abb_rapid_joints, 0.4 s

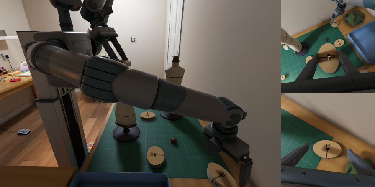R joints 89 36 -113 55 -73 53 -12, 818 -378 72, 26 13 -96, 45 -89 0, 128. L joints 152 -5 -103 124 -78 55 112, 391 -148 412, 54 -15 -83, -25 -97 1, 65. Torso joints 698. Base. Camera 563 -780 528, -13 91 -40, 99 13 -2
T_ROB_R: MoveAbsJ [88.7,36.5,-112.9,55.0,-73.4,53.4,-12.2], vmax, fine, tool0;
T_ROB_R: g_MoveTo 128.0;
T_ROB_L: MoveAbsJ [152.3,-5.4,-103.1,123.5,-77.6,54.5,112.2], vmax, fine, tool0;
T_ROB_L: g_MoveTo 64.8;
Set_torso [698.4];
Set_base [0.0,0.0,0.0];

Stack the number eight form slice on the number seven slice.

T_ROB_R: MoveAbsJ [88.7,36.4,-113.0,55.1,-73.5,53.3,-12.1], vmax, fine, tool0;
T_ROB_L: MoveAbsJ [151.3,-7.7,-104.9,125.4,-81.9,52.6,117.2], vmax, fine, tool0;
T_ROB_L: g_MoveTo 55.2;
